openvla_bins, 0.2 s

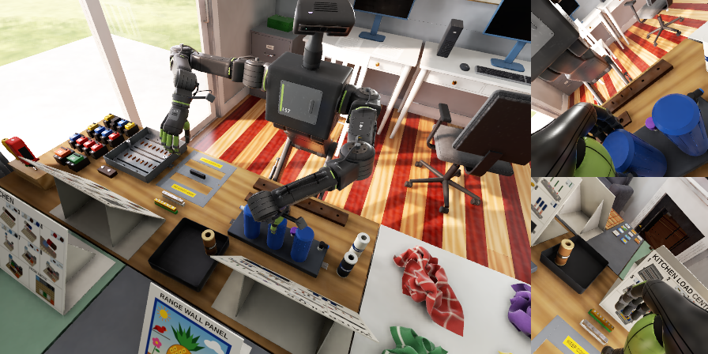R -300 -112 952, -6 68 73, -33 67 -66, 52, tips 15 14 124, 21 81 126, 4 81 125, -12 81 122, -28 83 109. L 44 148 867, -5 69 72, -46 63 -63, 56, tips 15 -11 124, 21 -82 125, 4 -82 126, -12 -82 121, -27 -84 109. Base. Camera 891, 5 -69 -72

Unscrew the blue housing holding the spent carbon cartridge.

128 128 128 128 128 128 139 128 128 128 128 128 128 128 128 128 128 128 128 128 128 128 128 128 128 128 130 130 103 129 117 126 128 132 127 128 129 127 128 129 128 128 129 128 128 128 128
